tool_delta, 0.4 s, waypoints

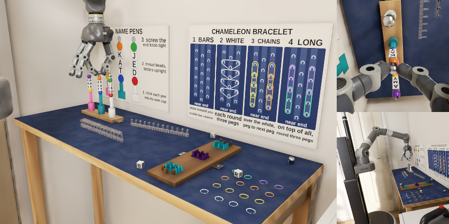R -266 150 1173, -1 100 1, -77 0 -63, 10, tips 0 -17 176, 30 94 176, 0 16 177, -30 95 176. Base. Camera 336, 0 26 97, 100 0 0

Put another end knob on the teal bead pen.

R500500501500500499504t500498500i500501500m500503500r500499500 B500500499
